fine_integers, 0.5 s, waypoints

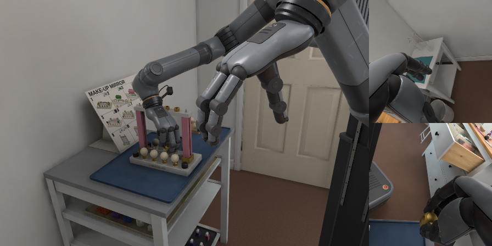R 473 -247 940, 1 -1 -100, -30 95 -1, 16, tips 17 32 123, 25 65 125, 6 63 124, -13 41 57. L 453 203 1198, 0 0 -100, -100 0 0, 96, tips 17 13 122, 29 -106 123, 6 -107 125, -18 -107 121. Camera 627 522 1346, -24 -89 -38, -96 28 -4
47256,-24709,93964,-4743,30998,-144,1569,1696,3198,12346,2513,6484,12461,560,6350,12445,-1341,4138,5731,45296,20348,119821,22212,-22212,-3,9600,1692,1267,12195,2906,-10601,12348,560,-10693,12458,-1799,-10701,12100

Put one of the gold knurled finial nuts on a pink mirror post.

48721,-30891,103823,-3537,31207,46,49,1980,5569,11438,2412,5166,12052,560,5135,11940,-1346,4284,5598,45298,20341,119817,22227,-22205,-6,9600,1692,1267,12195,2906,-10601,12348,560,-10693,12458,-1799,-10701,12100
